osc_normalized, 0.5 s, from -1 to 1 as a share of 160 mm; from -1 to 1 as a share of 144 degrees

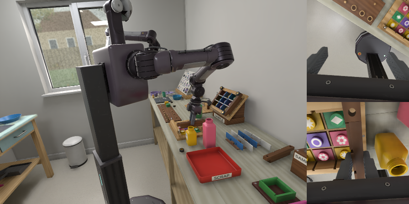R 426 -113 108, -19 9 -98, -44 -90 0, 19. L 443 257 406, 0 0 -100, 0 -100 0, 110. Base. Camera -257 -756 552, 51 81 -30, 82 -56 -10

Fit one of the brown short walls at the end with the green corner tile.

[0.008, 0.006, -0.042, 0.000, -0.003, 0.000, 0.83, 0.000, 0.000, 0.000, 0.000, 0.000, 0.000, -1.00, 0.000, 0.000, 0.000]
